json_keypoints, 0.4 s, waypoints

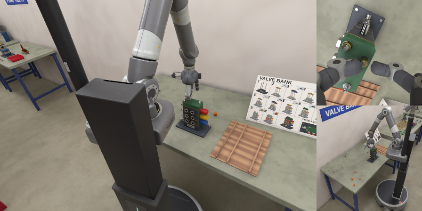R 460 -71 218, 0 0 -100, 99 12 0, 12, tips 0 -23 161, 30 95 176, 0 12 160, -30 94 176. Base. Camera -457 -360 860, 71 40 -59, 41 -90 -12
{"arm": {"points": [460.2, -71.5, 337.8, 444.0, -73.3, 217.8, 476.2, -69.3, 217.8], "thumb": [0.0, -23.3, 161.0], "index": [30.3, 94.8, 175.9], "middle": [0.0, 12.4, 160.5], "ring": [-30.3, 94.5, 176.3]}, "base": [0.0, 0.0, 0.000]}

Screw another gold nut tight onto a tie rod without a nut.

{"arm": {"points": [490.4, -69.7, 342.3, 454.3, -72.9, 222.4, 526.0, -67.2, 222.2], "thumb": [0.0, -42.2, 162.9], "index": [30.3, 116.6, 163.2], "middle": [0.0, 38.4, 166.4], "ring": [-30.3, 116.4, 164.6]}, "base": [0.1, 0.0, 0.000]}
